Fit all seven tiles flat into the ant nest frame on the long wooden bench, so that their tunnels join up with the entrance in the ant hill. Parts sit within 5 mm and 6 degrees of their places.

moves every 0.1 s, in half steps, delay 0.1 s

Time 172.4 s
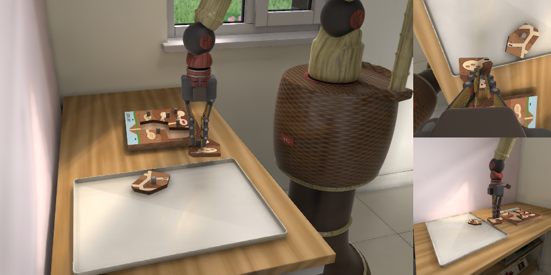C526 R496626506500600499400500498012e548469533

R480496570502542500500
R480496570502542502500
R478496568500542502500
R480496570500542500500
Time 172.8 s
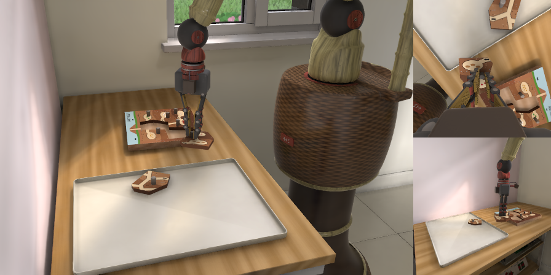C526 R492626520500600500404500528012e546469540

R480498570500542500500
R480496570502542500500
R480496570502542500500
R480496570500542500500
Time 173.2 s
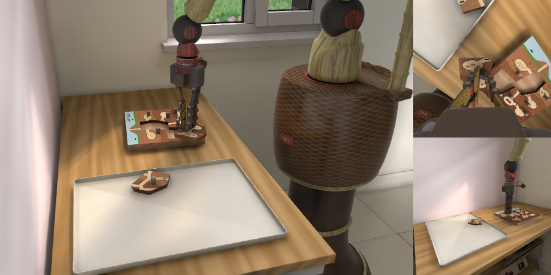C526 R487626534500600500416500555012e544469548

R480496568500542502500
R480496566500542502500
R481496563502542500500
R484496555502542500500
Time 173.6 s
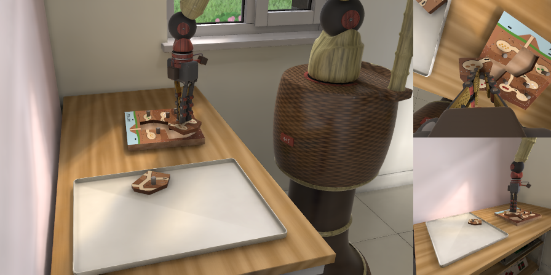C526 R483626547500600499436500577012e542470555

R487498546500542500500
R491504536500542500500
R494512527500540500500
R496522517502534500500
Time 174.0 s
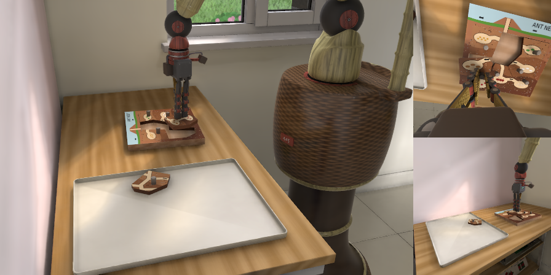C526 R481627555500600499458501591012e540470558

R499528508500526502500
R502528502500516502500
R504520499500508500500
R504508499500502500500
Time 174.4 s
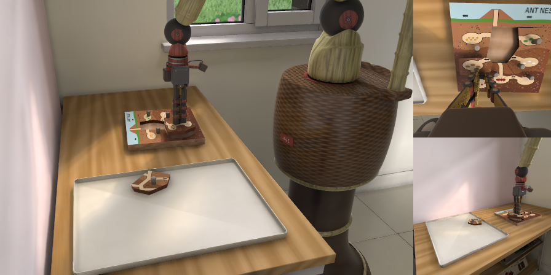C526 R480633556500600500473500596012e536475559

hold
hold
hold
R502496500
